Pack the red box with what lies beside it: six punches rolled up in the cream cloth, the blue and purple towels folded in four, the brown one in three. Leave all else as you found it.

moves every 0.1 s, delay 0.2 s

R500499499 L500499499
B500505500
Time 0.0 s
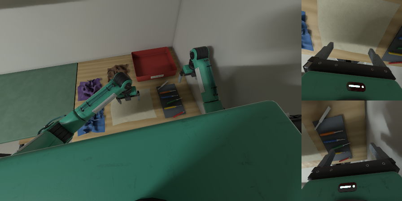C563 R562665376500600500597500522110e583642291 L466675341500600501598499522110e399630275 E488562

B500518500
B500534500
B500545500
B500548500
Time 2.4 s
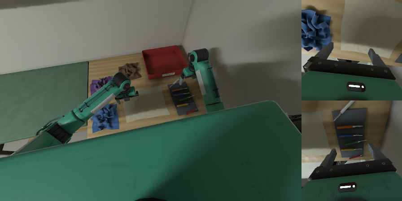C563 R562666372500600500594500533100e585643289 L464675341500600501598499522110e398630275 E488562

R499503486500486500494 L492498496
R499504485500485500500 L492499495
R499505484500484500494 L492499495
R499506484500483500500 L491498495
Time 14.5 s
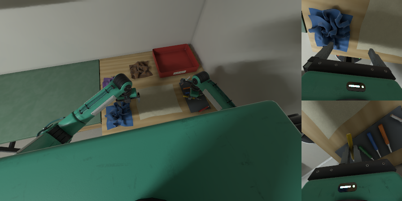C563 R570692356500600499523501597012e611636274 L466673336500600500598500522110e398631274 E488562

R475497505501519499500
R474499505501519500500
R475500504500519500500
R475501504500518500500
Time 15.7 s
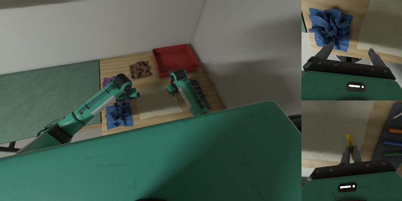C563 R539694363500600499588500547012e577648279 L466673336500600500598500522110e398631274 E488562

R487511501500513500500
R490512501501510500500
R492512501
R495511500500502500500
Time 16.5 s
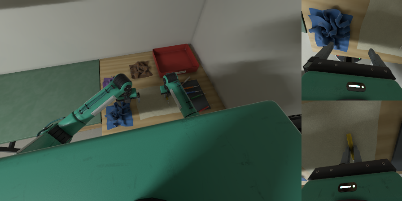C563 R530704365500600499598500521012e565649279 L466673336500600500598500522110e398631274 E488562

hold
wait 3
R500500499
R500501499
R500502499
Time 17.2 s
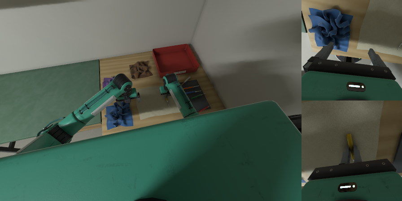C563 R530706365500600499598500522012e565649279 L466673336500600500598500522110e398631274 E488562

R500503499
R500503499
R500503499
R500503499
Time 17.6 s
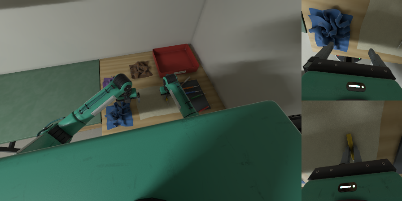C563 R530707365500600499598500522012e565649279 L466673336500600500598500522110e398631274 E488562

R500503499
R500499499
hold
hold
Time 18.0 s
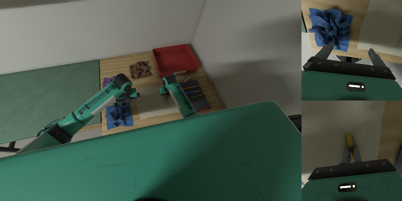C563 R530708365500600500598500522012e565649279 L466673336500600500598500522110e398631274 E488562

hold
hold
hold
R501499499500500500510
R501499499500500500508
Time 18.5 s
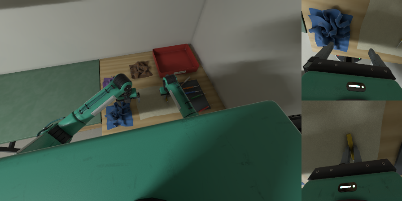C563 R530708365500600499598500522012e565649279 L466673336500600500598500522110e398631274 E488562

R500499499
hold
hold
hold
hold
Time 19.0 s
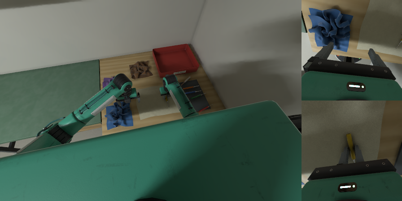C563 R530708365500600499598500522020e565649279 L466673336500600500598500522110e398631274 E488562

hold
R500495499
R501491499
R502488499
R503487499
R504486499
R505485500500499500500
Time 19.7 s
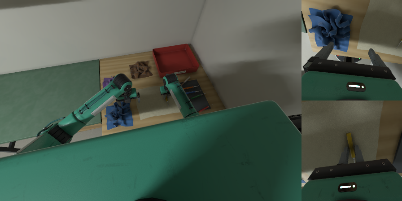C563 R530705365500600499598500522020e565649279 L466673336500600500598500522110e398631274 E488562

R508485499500495500500
R510485499500490500500
R513485499500486500500
R515485499500485500504
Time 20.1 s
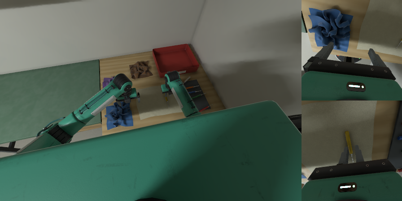C563 R532699365500600500597500525020e567649279 L466673336500600500598500522110e398631274 E488562

R517487499500483500500
R519489499500482500504
R520489499500482500500
R522490499500482500504
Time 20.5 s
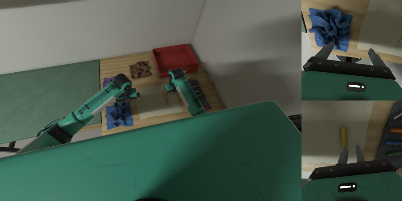C563 R539694365500600500589500545024e576648281 L466673336500600500598500522110e398631274 E488562

R523492499500481500500
R523494499500481500503
R523494499500481500500
R524495499500481500500
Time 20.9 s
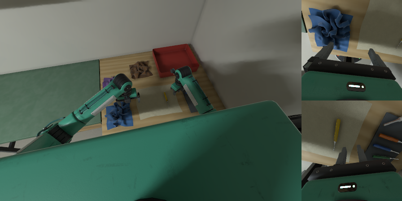C563 R548690365500600500573500568032e587645282 L466673336500600500598500522110e398631274 E488562

R525496500500480500500
R525497500500480500500
R524498499500481500500
R523500499500481500500
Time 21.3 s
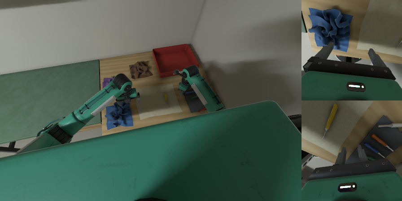C563 R558688365500600500551500586035e598641282 L466673336500600500598500522110e398631274 E488562

R524501499500481500500
R523501499500482500500
R522501498500482500500
R521502499501482500500
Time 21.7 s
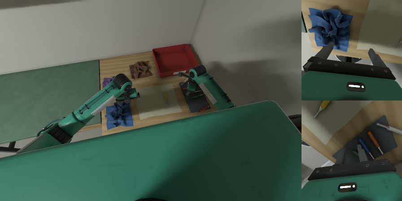C563 R568688365500600500524500597035e609635282 L466673336500600500598500522110e398631274 E488562

R520503499501483500500
R519504499500484500500
R518505499500485500500
R517506499500486500500e508494500
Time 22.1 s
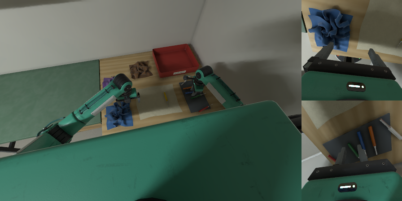C563 R577690365500600500498500600035e617630281 L466673336500600500598500522110e398631274 E488562

R515506499500486500500
R513507499500487500500
R511507499500489500500
R508508499500491500500
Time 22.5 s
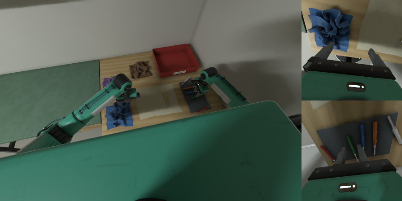C563 R585693365500600500476500597035e621626281 L466673336500600500598500522110e398631274 E488562

R505508499501494499500
R502507499
R501504499500500500500
hold
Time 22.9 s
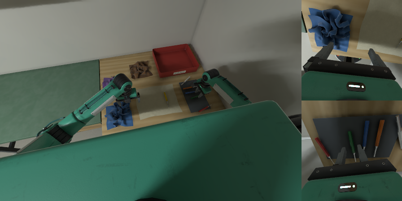C563 R589697366500600500463500593035e623625281 L466673336500600500598500522110e398631274 E488562

hold
hold
R499503499
R500508499
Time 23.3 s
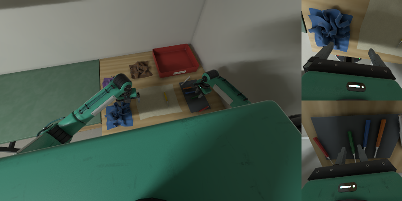C563 R589698366500600500463500593035e623625281 L466673336500600500598500522110e398631274 E488562

R500512499
R500513499
R499512499
R500510499
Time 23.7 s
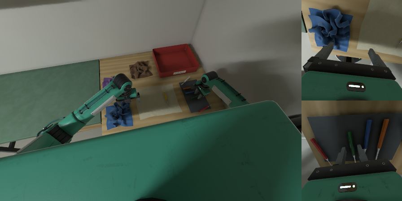C563 R589702366500600500463500593035e622626281 L466673336500600500598500522110e398631274 E488562

R500505499
hold
hold
hold
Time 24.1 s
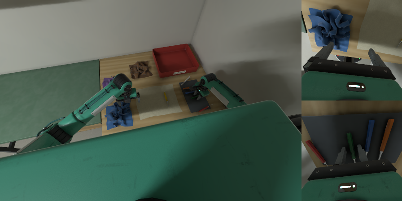C563 R590706366500600500463500593035e620627281 L466673336500600500598500522110e398631274 E488562

R499499499500500500495
hold
R499499499500500500495
hold
R500499499500500500495
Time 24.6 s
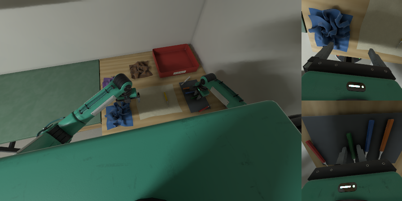C563 R589706366500600500463500593030e620627281 L466673336500600500598500522110e398631274 E488562

hold
R500498499501500500495
R499498499
R499499499500500500495
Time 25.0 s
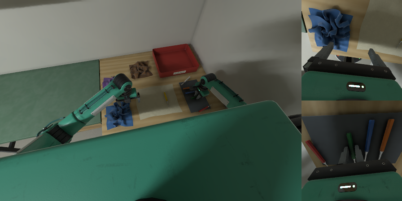C563 R590706366500600500463500593020e620627281 L466673336500600500598500522110e398631274 E488562

hold
R499499499500500500496
hold
hold
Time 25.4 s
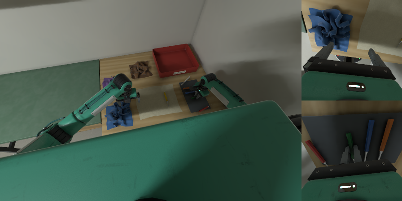C563 R590706366500600500463500593013e620627281 L466673336500600500598500522110e398631274 E488562

hold
R499495499
R499491499
R498488499
R496487498
R494486498500502499500
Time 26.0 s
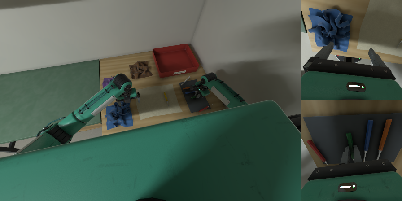C563 R589704366500600500463500593012e621627281 L466673336500600500598500522110e398631274 E488562

R492486499500504500500
R489487499500508500500
R486488499500512500500
R485488499500514500500
